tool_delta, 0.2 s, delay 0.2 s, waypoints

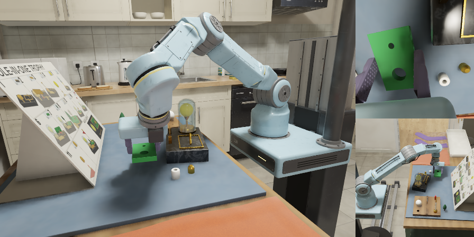R -63 211 510, -8 89 44, 99 0 17, 55. Base. Camera 279, -1 27 96, 100 4 0

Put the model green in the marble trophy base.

R561607484494501510490
